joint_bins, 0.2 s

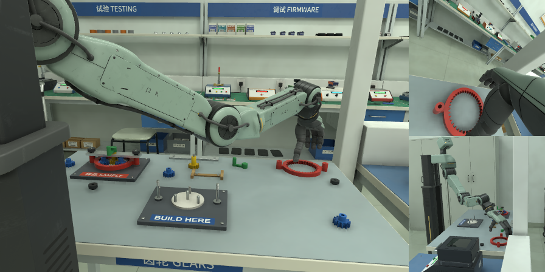R joints 50 55 49 13 -68 -21, 645 -580 65, 1 -1 -100, 87 -50 2, 115, tips 19 -27 139, 27 139 140, 5 140 141, -16 140 137. Torso joints 534. Base. Camera -361 -301 415, 96 8 -29, 8 -100 2

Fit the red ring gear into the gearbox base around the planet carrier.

128 128 127 128 129 128 255 128 128 128 128 128 128 128 128 128 128 128 128 129 128 128 128
